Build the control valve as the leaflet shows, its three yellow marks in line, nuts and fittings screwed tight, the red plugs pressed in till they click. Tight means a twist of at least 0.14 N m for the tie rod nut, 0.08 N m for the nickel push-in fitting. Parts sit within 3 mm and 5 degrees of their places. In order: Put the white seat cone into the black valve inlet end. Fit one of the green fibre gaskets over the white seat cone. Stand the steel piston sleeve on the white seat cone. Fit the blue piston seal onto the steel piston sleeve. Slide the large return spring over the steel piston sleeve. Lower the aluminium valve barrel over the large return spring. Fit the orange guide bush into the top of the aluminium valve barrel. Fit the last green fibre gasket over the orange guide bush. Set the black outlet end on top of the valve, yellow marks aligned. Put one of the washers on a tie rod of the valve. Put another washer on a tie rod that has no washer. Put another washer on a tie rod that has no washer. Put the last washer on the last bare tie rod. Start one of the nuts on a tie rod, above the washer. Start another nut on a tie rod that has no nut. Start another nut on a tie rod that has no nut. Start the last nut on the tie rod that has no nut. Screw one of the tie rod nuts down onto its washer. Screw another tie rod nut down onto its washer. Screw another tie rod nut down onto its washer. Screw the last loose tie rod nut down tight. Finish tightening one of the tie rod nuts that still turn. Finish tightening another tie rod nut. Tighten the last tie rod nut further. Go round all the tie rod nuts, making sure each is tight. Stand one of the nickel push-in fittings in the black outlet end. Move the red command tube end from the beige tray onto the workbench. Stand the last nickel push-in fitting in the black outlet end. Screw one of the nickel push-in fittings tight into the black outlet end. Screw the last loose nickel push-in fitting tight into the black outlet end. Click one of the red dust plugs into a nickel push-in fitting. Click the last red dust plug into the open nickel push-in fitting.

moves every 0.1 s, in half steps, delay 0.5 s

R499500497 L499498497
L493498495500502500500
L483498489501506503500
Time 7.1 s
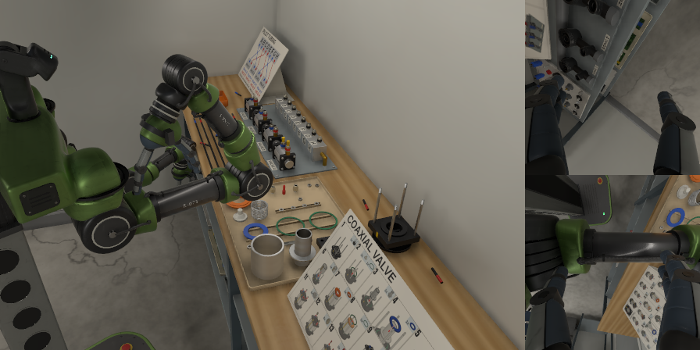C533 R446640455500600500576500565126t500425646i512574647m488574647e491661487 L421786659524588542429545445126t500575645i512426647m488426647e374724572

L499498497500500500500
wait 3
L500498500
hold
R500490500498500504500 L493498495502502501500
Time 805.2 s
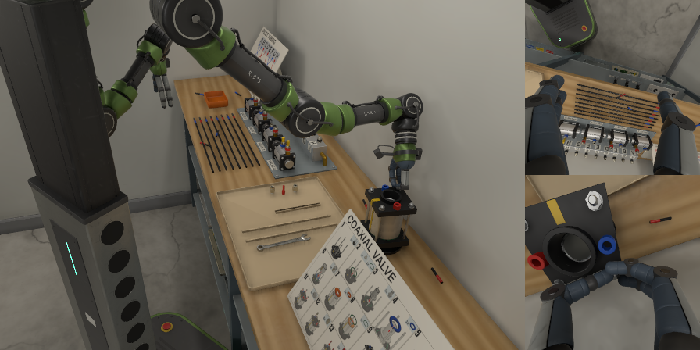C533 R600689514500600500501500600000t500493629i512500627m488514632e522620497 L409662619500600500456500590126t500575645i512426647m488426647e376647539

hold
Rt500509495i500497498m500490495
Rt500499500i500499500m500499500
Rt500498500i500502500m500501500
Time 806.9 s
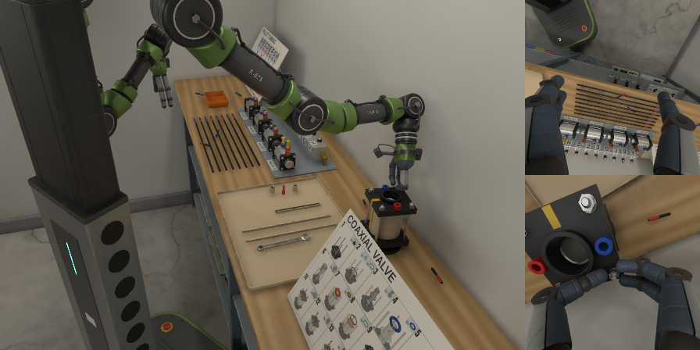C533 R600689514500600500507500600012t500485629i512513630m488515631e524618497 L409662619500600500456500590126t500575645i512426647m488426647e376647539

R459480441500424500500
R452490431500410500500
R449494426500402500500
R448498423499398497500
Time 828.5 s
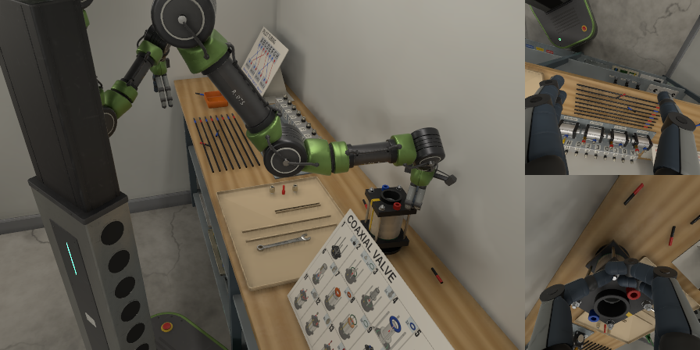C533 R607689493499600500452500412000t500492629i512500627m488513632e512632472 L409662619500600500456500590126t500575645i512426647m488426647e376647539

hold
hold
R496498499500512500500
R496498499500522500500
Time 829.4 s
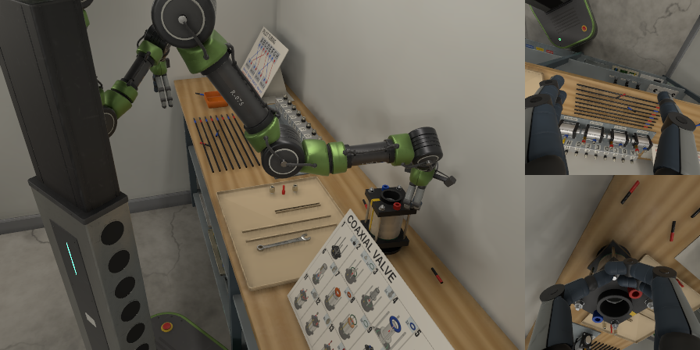C533 R607689493499600500444500417000t500492629i512500627m488513632e511633472 L409662619500600500456500590126t500575645i512426647m488426647e376647539

hold
R496498499500494500500t500509494i500497498m500490495
R498498499500488500500t500501500i500499500m500499500
R497498501500472500500t500498500i500502500m500501500
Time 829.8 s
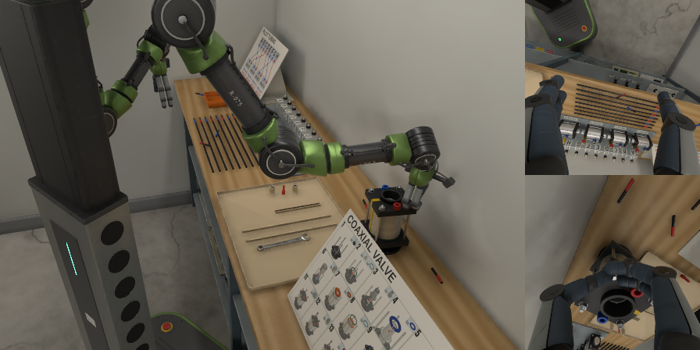C533 R607689493500600500439500421000t500492629i512500627m488513632e510634472 L409662619500600500456500590126t500575645i512426647m488426647e376647539

R499498504500456500500t500497500i500503500m500503500
R500498506500430500500t500496500i500504500m500505500
R502496507500408500500t500493500i500512501m500506499
R499494510500392500500i500512502m500502499
R494490513502384501500t500495501i500510503m500499500
R492494510502380501500i500506503m500498500
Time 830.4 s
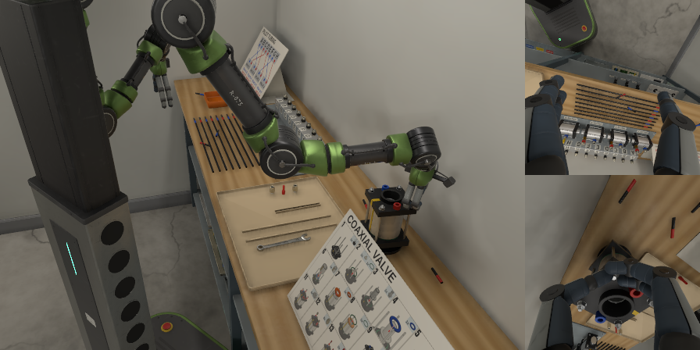C533 R607689493500600500441500419000t500492629i512500627m488513632e510634472 L409662619500600500456500590126t500575645i512426647m488426647e376647539

R494498504502386501500
R497498501502414501500
Ri500501500
R496496501
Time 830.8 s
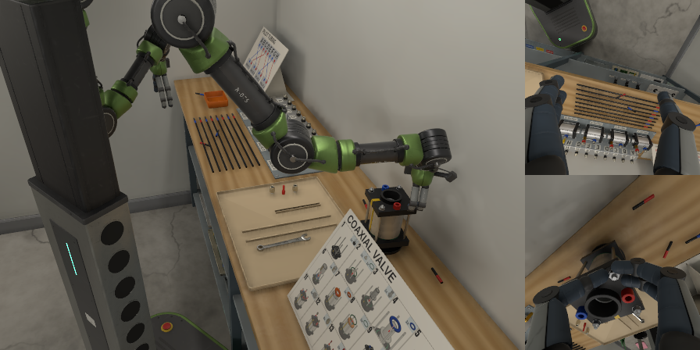C533 R607689493500600499474499403009t500487629i512507628m488518631e517629472 L409662619500600500456500590126t500575645i512426647m488426647e376647539

hold
hold
hold
hold
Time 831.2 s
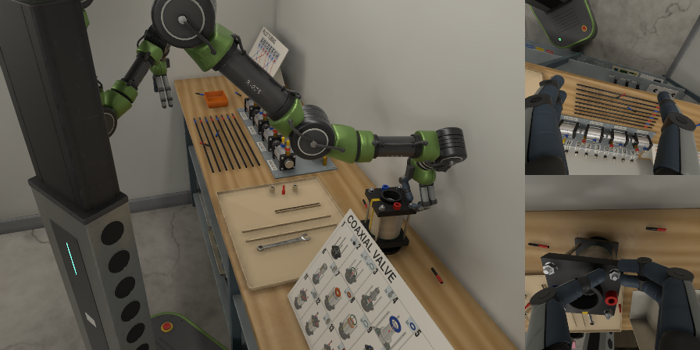C533 R607689495500600499540499408016t500483630i512515631m488516631e528620473 L409662619500600500456500590126t500575645i512426647m488426647e376647539

hold
hold
R498498499500494500500
R496498499500488500500
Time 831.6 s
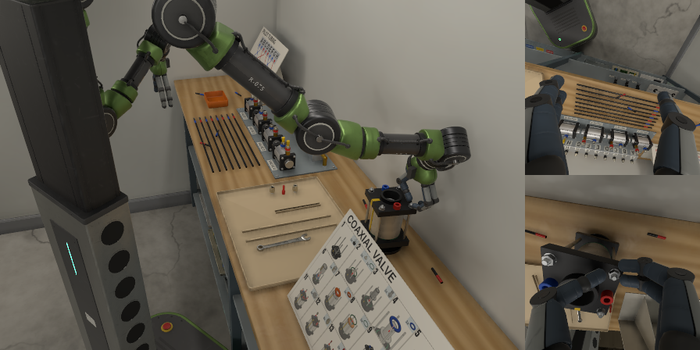C533 R607689495500600500549500413016t500483630i512516631m488516631e530618474 L409662619500600500456500590126t500575645i512426647m488426647e376647539

R496498499500488500500
hold
hold
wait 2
Rt500505500i500495500m500495500
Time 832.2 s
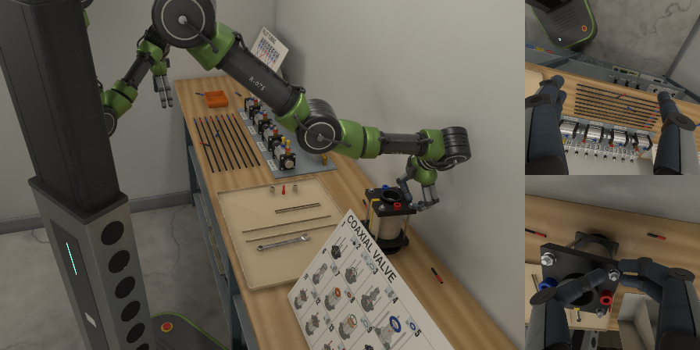C533 R607689495500600500550500413016t500483630i512516631m488516631e531617474 L409662619500600500456500590126t500575645i512426647m488426647e376647539

hold
Rt500505500i500495500m500495500
Rt500505500i500495500m500494500
Rt500505500i500495500m500499500
Rt500505500i500495500m500500499
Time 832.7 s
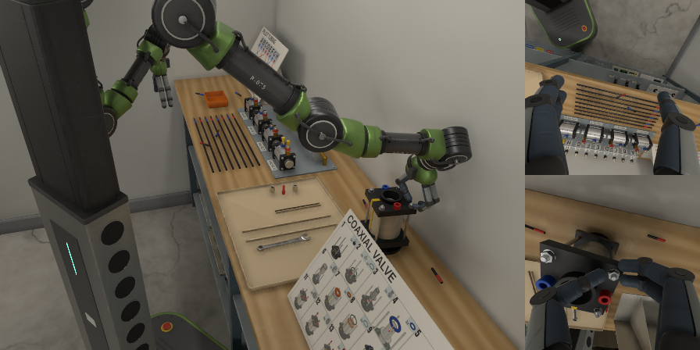C533 R606689495500600500553500415016t500483630i512516631m488516631e531616474 L409662619500600500456500590126t500575645i512426647m488426647e376647539

R496498501500508500500t500501499i500500499m500498498
R496498499500522500500t500506495i500496497m500492496
R497498497500534500500t500512490i500492494m500486493
R497498497500544500500t500516486i500488492m500483490
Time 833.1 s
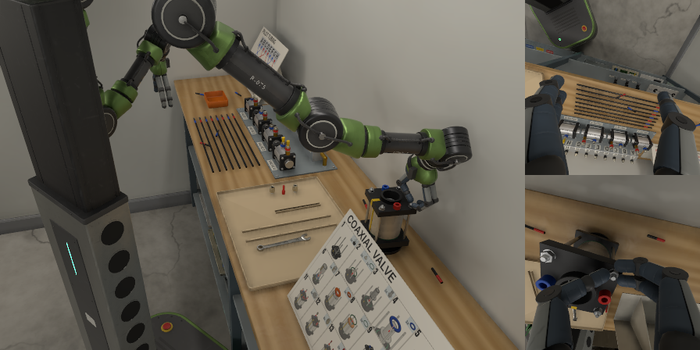C533 R607689494500600500553500415006t500489630i512510631m488512632e531616474 L409662619500600500456500590126t500575645i512426647m488426647e376647539

R497498497501540498500t500516487i500491494
Ri500494496m500482490
Ri500495497
hold
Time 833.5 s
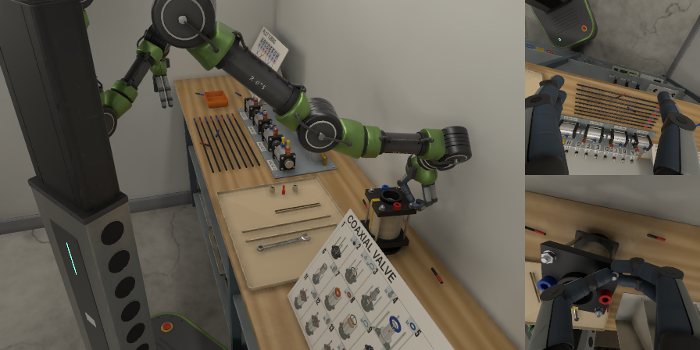C533 R607689495500600500552500415001t500492629i512507630m488513632e531617474 L409662619500600500456500590126t500575645i512426647m488426647e376647539

hold
hold
hold
hold
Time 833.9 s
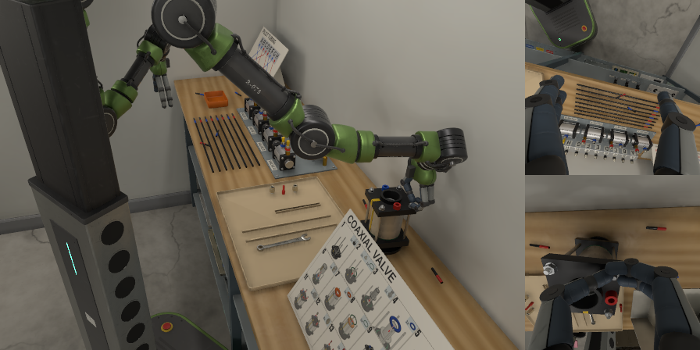C533 R607689494500600500532500405000t500492628i512500626m488513631e527621473 L409662619500600500456500590126t500575645i512426647m488426647e376647539

hold
hold
hold
R497498497500516500500
R497498497500530500500
R497498497500530500500
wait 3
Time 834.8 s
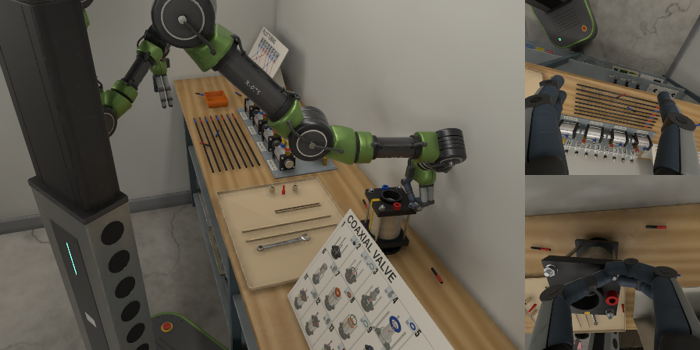C533 R607689494500600500531500405000t500492628i512500626m488513631e526621473 L409662619500600500456500590126t500575645i512426647m488426647e376647539

hold
Rt500516488m500481489
R497498497502504501500
R497498497502514501500
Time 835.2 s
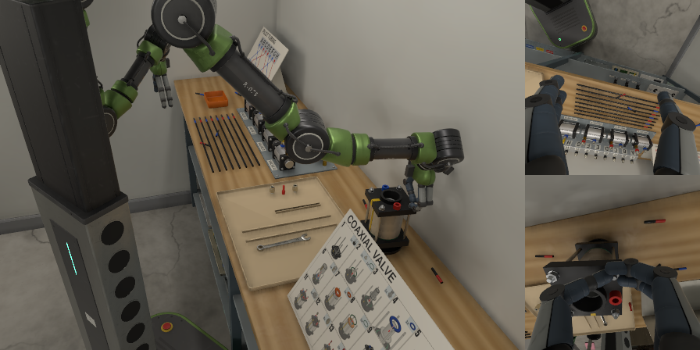C533 R607689494500600500519500402000t500492628i512500626m488513631e524623472 L409662619500600500456500590126t500575645i512426647m488426647e376647539

R497498497500524500500
R497498497501534498500
R497498497501536498500
R497498497501528498500
hold
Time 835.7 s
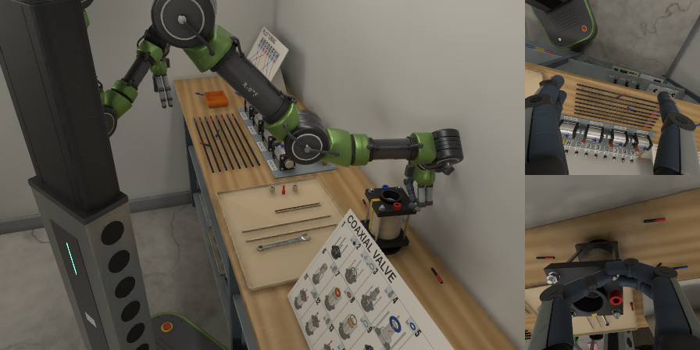C533 R607689494500600500517500401000t500492629i512500626m488513632e524624472 L409662619500600500456500590126t500575645i512426647m488426647e376647539

R497498497500508500500
hold
hold
hold
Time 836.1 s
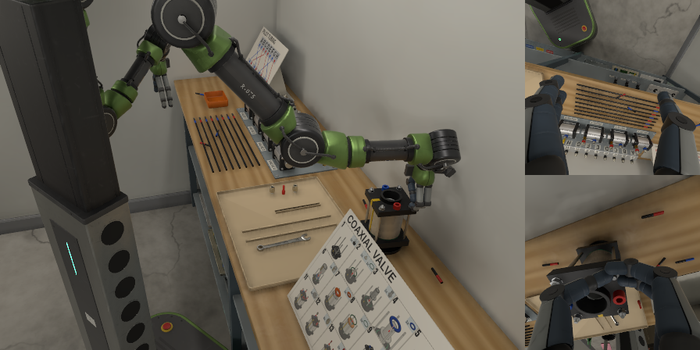C533 R607689494500600500503500400000t500492629i512500626m488513632e521626472 L409662619500600500456500590126t500575645i512426647m488426647e376647539

Rt500508495i500497499m500489495
Rt500501500i500499500m500499500
Rt500498500i500502500m500501500
Rt500497500i500503500m500503500
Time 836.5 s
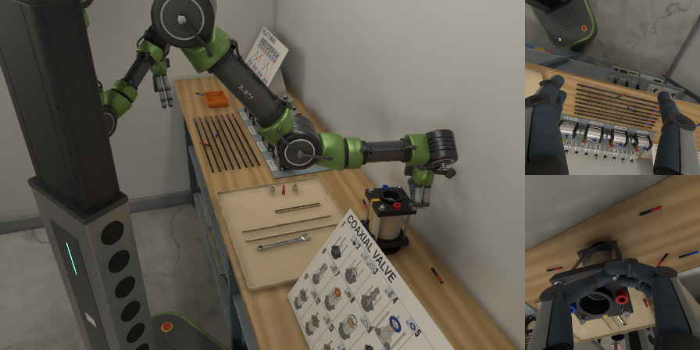C533 R607689494499600500496500400000t500492629i512500626m488513632e520627472 L409662619500600500456500590126t500575645i512426647m488426647e376647539

Rt500496500i500505500m500505500
Rt500494500i500510502m500503499
Ri500510503m500500499
Ri500509503
hold
Rm500499500
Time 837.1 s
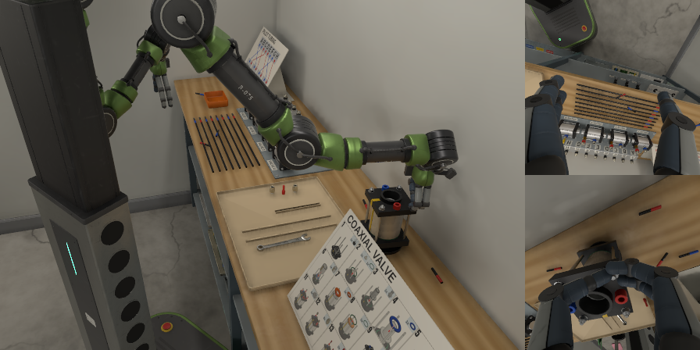C533 R607689493499600500495500400000t500490629i512501627m488514632e520627472 L409662619500600500456500590126t500575645i512426647m488426647e376647539

R496496501
R496492499
R496484499
R496474499
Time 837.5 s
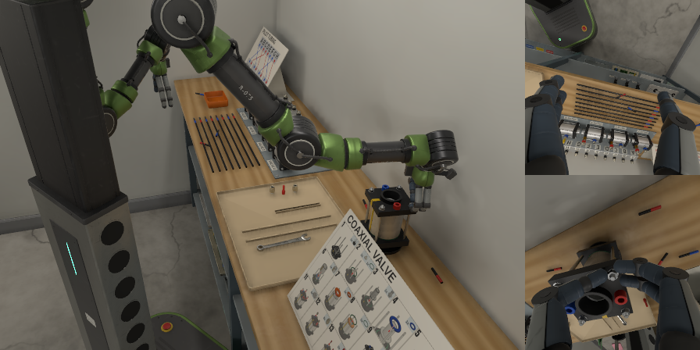C533 R607689493499600500495500400012t500485629i512511629m488516631e520627472 L410662619500600500456500590126t500575645i512426647m488426647e376647539

R496468501
R497468501
R497474501
hold
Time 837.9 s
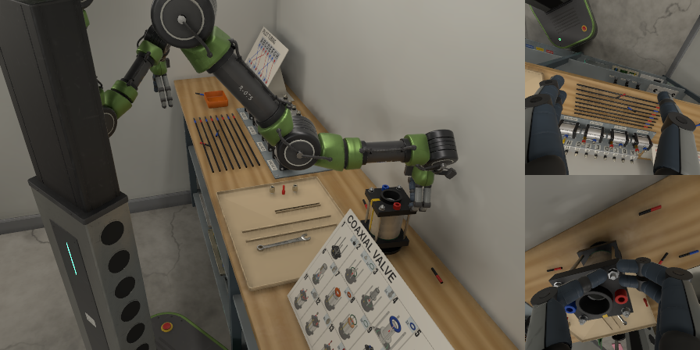C533 R607688493500600500495500400013t500484629i512514630m488515631e520627472 L409662619500600500456500590126t500575645i512426647m488426647e376647539

hold
hold
hold
hold
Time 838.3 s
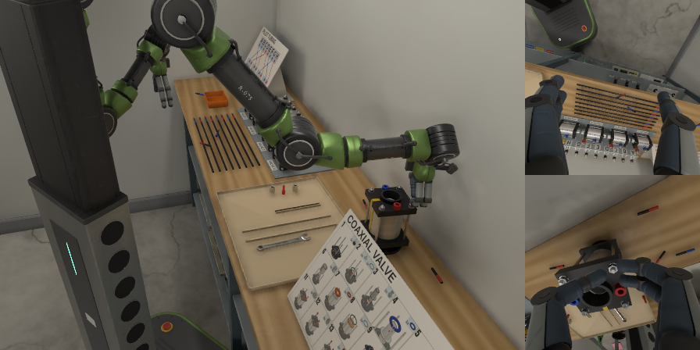C533 R607685493500600500495500400013t500484629i512514630m488515631e519627472 L409662619500600500456500590126t500575645i512426647m488426647e376647539

hold
hold
R497496501
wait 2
Rt500498503i500503503m500502502
Rt500485512i500515512m500514511
Rt500463519i500537518m500536518
Rt500450514i500549514m500549514
Rt500456505i500544505m500544505
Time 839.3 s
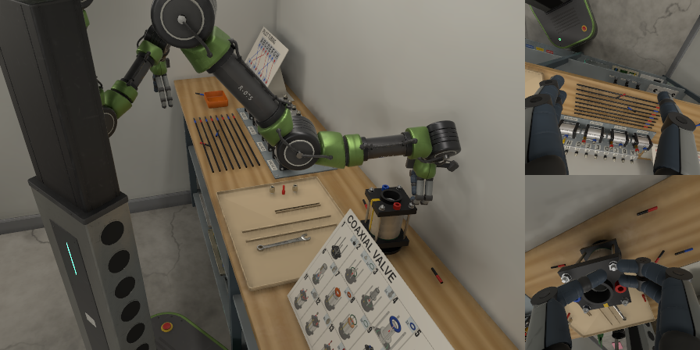C533 R607683494500600500495500400013t500484629i512514630m488515631e520627472 L409662619500600500456500590126t500575645i512426647m488426647e376647539

hold
Rt500488497i500513497m500513497
hold
hold
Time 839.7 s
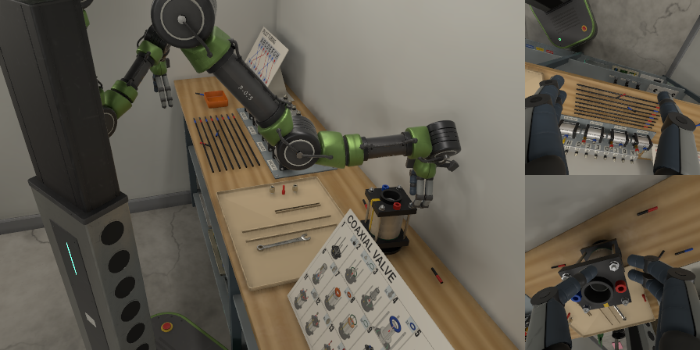C533 R607683494500600500495500400041t500470641i512528642m488529642e520627472 L409662619500600500456500590126t500575645i512426647m488426647e376647539

R490482503t500508500i500492500m500492500
R480464510500498500500t500512500i500488500m500488500
R464434524500494500500t500512500i500488500m500488500
R447410537500490500500t500511499i500489499m500490499
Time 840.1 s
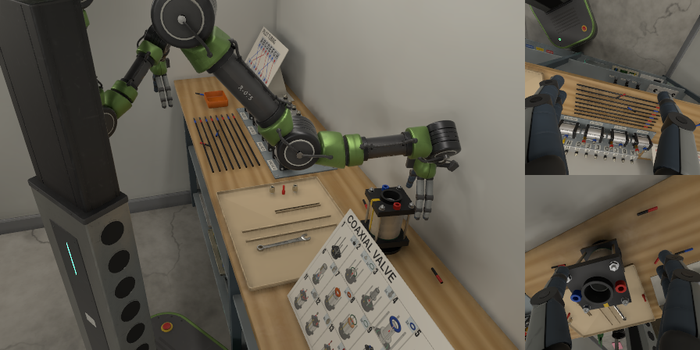C533 R607683494500600500495500400126t500427646i512571647m488572647e520627472 L409662619500600500456500590126t500575645i512426647m488426647e376647539

R427404551500488500500t500511500i500489500m500489500
R406414563500484500500t500512500i500489500m500489500
R387440577500482500500t500512500i500488500m500488500
R372466589500478500500t500512500i500488500m500488500
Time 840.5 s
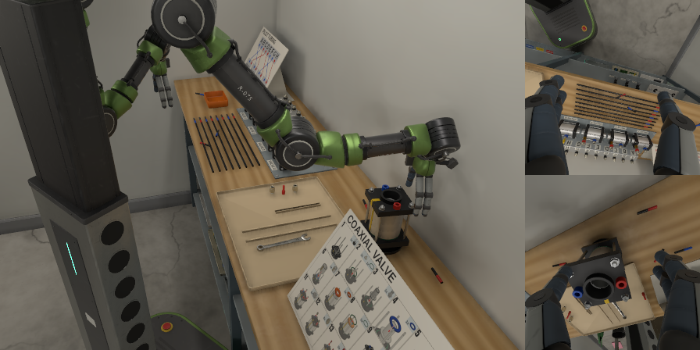C533 R606680494500600500496500400113t500434646i512564647m488564647e519628472 L410662619500600500456500590126t500575645i512426647m488426647e376647539

R363486597499476502500t500512500i500488500m500488500
R357494601499476502500t500512500i500488500m500488500
R356496601499476502500t500512500i500488500m500488500
R356498601502476501500t500512500i500488500m500488500
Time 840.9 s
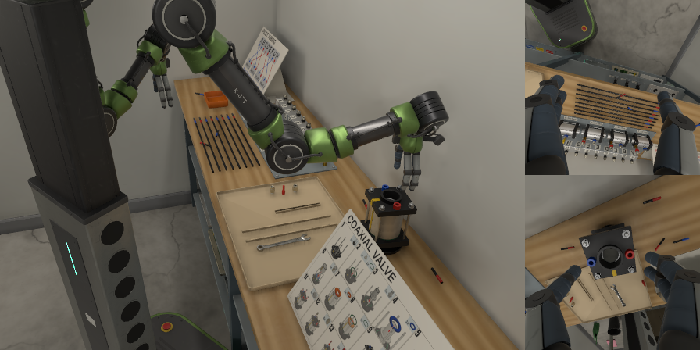C533 R595667502500600500502500400087t500448646i512551647m488552647e513632474 L409662619500600500456500590126t500575645i512426647m488426647e376647539

R356498601502476501500t500512500i500488500m500488500
R356500601502474501500t500512500i500488500m500488500
R357500601501474503500t500507498i500494499m500494499
R357500601499474502500t500503500i500497500m500497500
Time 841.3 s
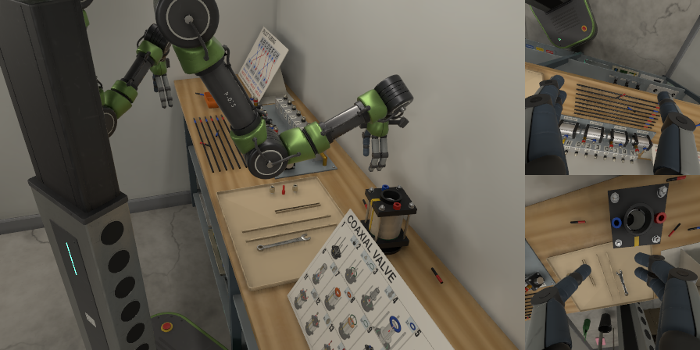C533 R578664515500600500513500401062t500460646i512539647m488539647e501638479 L409662619500600500456500590126t500575645i512426647m488426647e376647539

R358500599500476500500t500505499i500496499m500496499
R361502598502476501500t500514496i500489497m500489497
R368518590502478501500t500502500i500498500m500498500
R384538581502480501500t500497501
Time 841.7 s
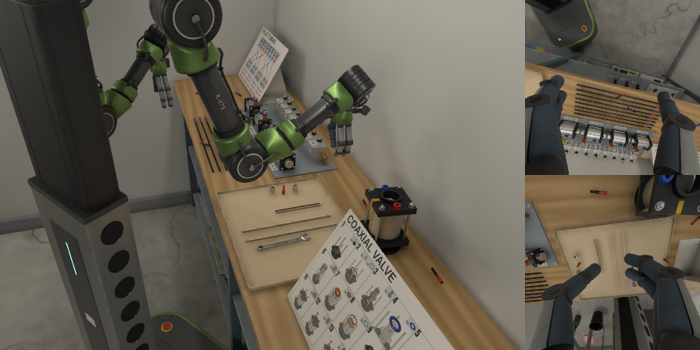C533 R553664533501600500527500404030t500476646i512523647m488524647e488643481 L409662619500600500456500590126t500575645i512426647m488426647e376647539

R406578563501484503500
R431612548501488503500t500496501
R448642535502492501500
R459658526502494501500
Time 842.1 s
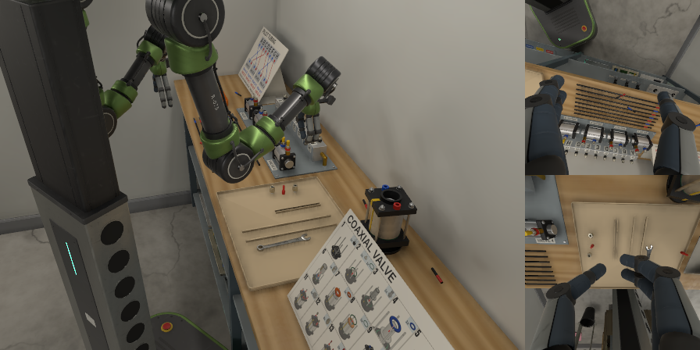C533 R532664549501600499540499408014t500485643i512516645m488517645e479645483 L409662619500600500456500590126t500575645i512426647m488426647e376647539

R465662522502494501500
R468656519502494501500
R474628514
R480596510
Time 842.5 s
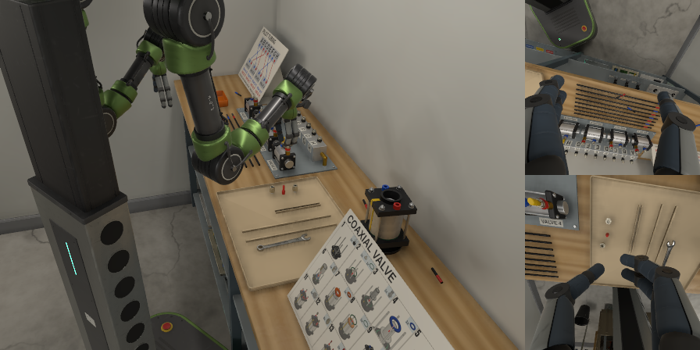C533 R518673558500600499547499412022t500480645i512519646m488520646e472646482 L409662619500600500456500590126t500575645i512426647m488426647e376647539

R488558504501498498500
hold
hold
hold
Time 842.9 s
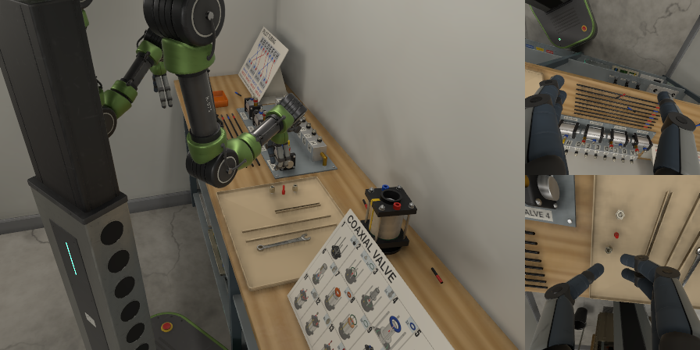C533 R512700563500600499551500414023t500479645i512519646m488520646e469646479 L409662619500600500456500590126t500575645i512426647m488426647e376647539

hold
hold
hold
R501500498
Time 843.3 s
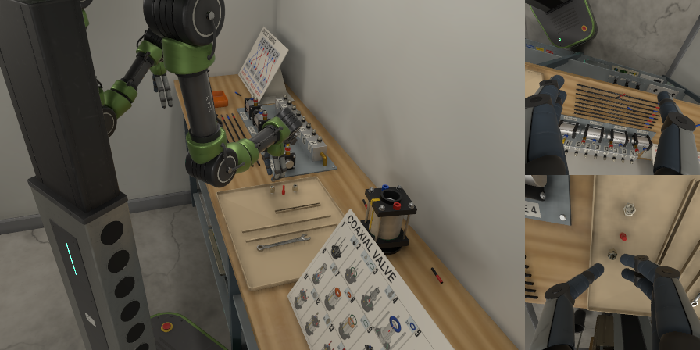C533 R510710564500600500551500414023t500479645i512519646m488520646e469646479 L409662619500600500456500590126t500575645i512426647m488426647e376647539

hold
R503500499
hold
R501500498
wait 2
R499506497
R496516499
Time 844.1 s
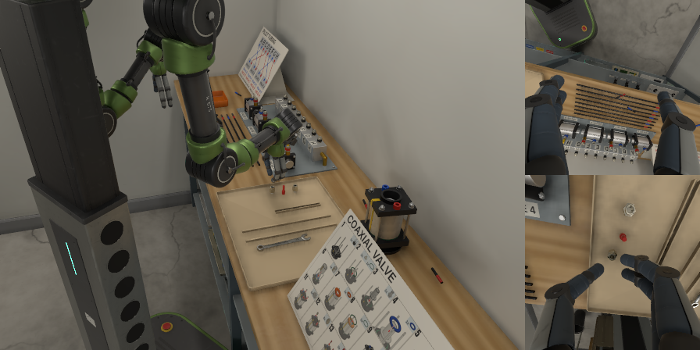C533 R510710564500600500552500414023t500479645i512519646m488520646e469646479 L409662619500600500456500590126t500575645i512426647m488426647e376647539

R496532499502500501500
R496544501
R496550501
R496548501
R496536499
R498524499
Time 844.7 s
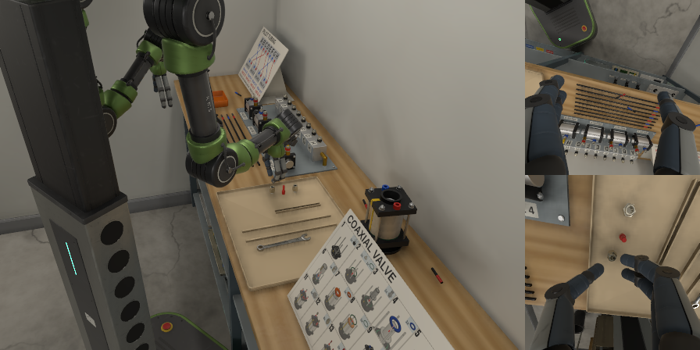C533 R510711564500600500552499414023t500479645i512519646m488520646e469646479 L409662619500600500456500590126t500575645i512426647m488426647e376647539

hold
hold
hold
hold
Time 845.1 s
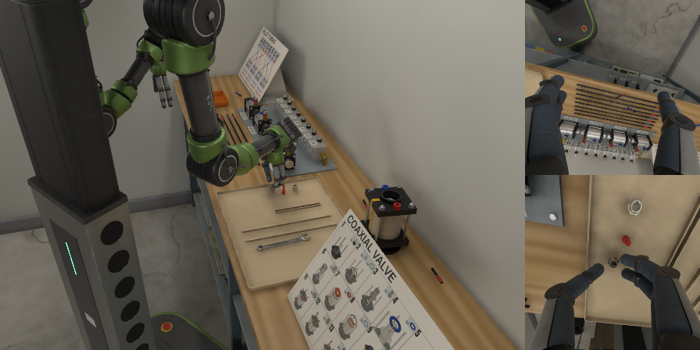C533 R510717564500600500552500414023t500479645i512519646m488520646e469646480 L409662619500600500456500590126t500575645i512426647m488426647e376647539

hold
hold
hold
Rt500504500i500496500m500496500
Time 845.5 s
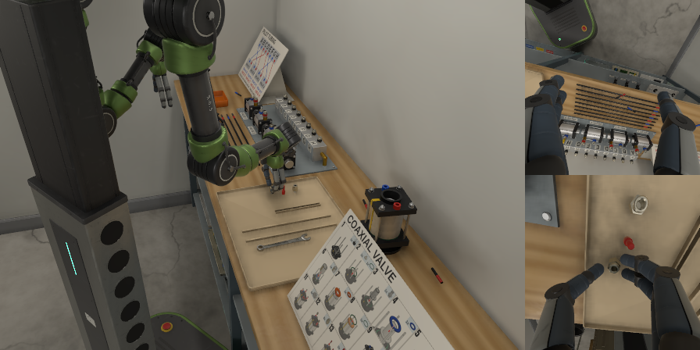C533 R510721564500600500552500414023t500479645i512519646m488520646e470646480 L409662619500600500456500590126t500575645i512426647m488426647e376647539

hold
Rt500504500i500496500m500496500
Rt500504500i500496500m500496500
Rt500504500i500496500m500496500
Rt500504500i500496500m500496500
Rt500504500i500496500m500496500
Rt500502500i500496500m500498500
Rt500499500i500496500m500501500
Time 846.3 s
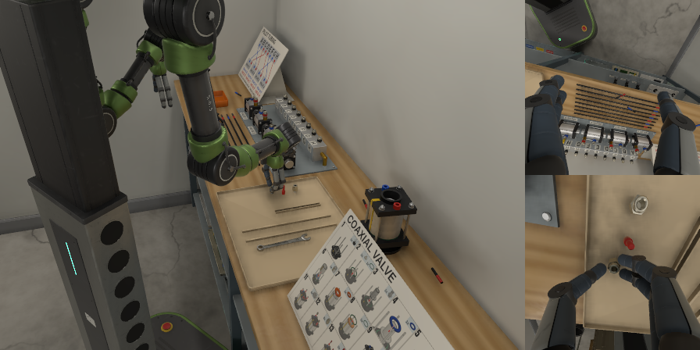C533 R510721564500600500552500414016t500483645i512516646m488516646e470646480 L409662619500600500456500590126t500575645i512426647m488426647e376647539

R499500497i500495500
Rt500503499i500499499m500498499
Rt500508497i500498498m500494498
hold
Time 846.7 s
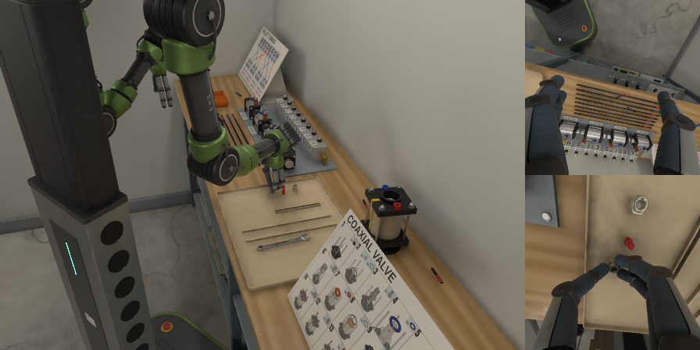C533 R510721564500600500552500414009t500487645i512512646m488513647e470646480 L409662619500600500456500590126t500575645i512426647m488426647e376647539

Rt500505498i500498499m500495499
R499498497t500505498i500497499m500494498
Rt500506498i500496499m500493498
R500492500
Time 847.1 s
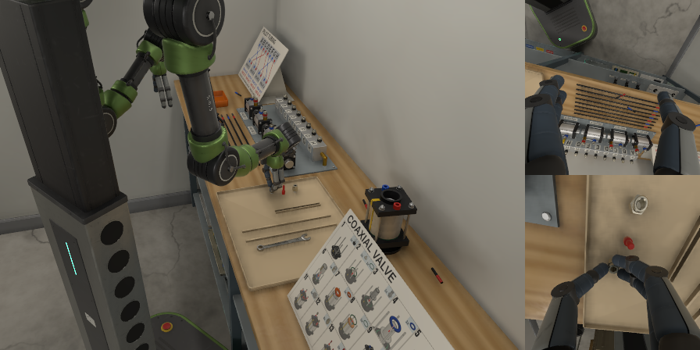C533 R510721564500600500552500414007t500487645i512508646m488513647e470646480 L409662619500600500456500590126t500575645i512426647m488426647e376647539

R500482500
R500472500m500493497
R499464497i500496499m500492497
R499464497t500506498
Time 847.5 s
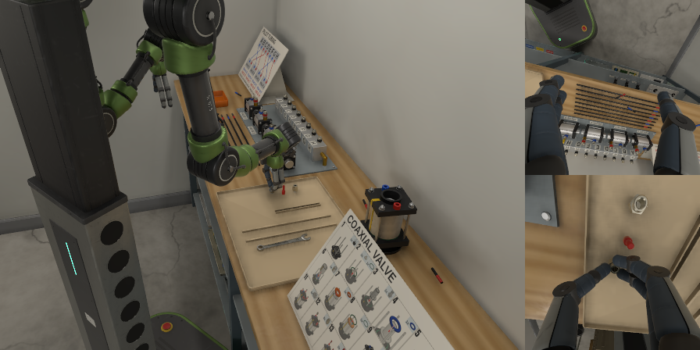C533 R509721564500600500552500414005t500489644i512509646m488513647e470646480 L409662619500600500456500590126t500575645i512426647m488426647e376647539

R499468497i500496498
R499478497t500507497i500496498
Ri500495498m500492497
hold
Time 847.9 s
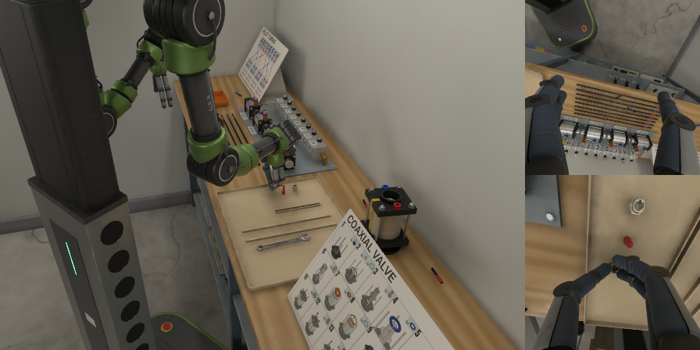C533 R510719565500600500552500414004t500489645i512508646m488512647e469646480 L409662619500600500456500590126t500575645i512426647m488426647e376647539

R498496499t500507497m500491497
hold
Rt500508497
Rm500491496
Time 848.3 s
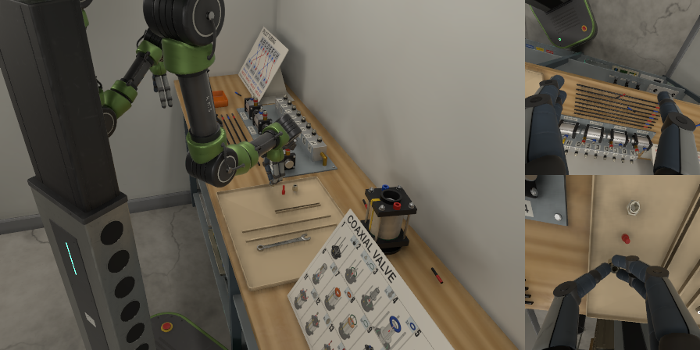C533 R510714564500600500552500414003t500489645i512508646m488512646e469646479 L409662619500600500456500590126t500575645i512426647m488426647e376647539

R501488496i500494498m500490496
R506472494500502500500
R513440487500504500500
R519402481500506500500
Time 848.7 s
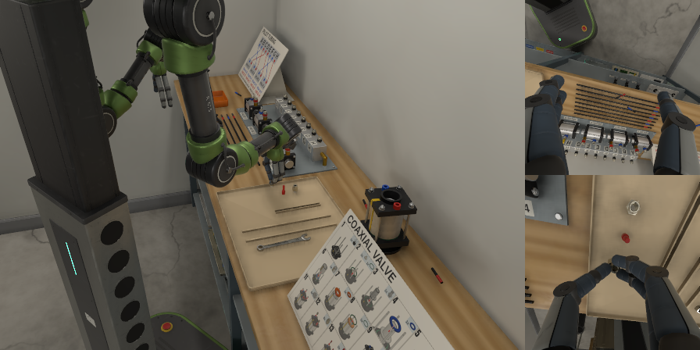C533 R509714564500600500552500414003t500490644i512508646m488512647e469646479 L409662619500600500456500590126t500575645i512426647m488426647e376647539

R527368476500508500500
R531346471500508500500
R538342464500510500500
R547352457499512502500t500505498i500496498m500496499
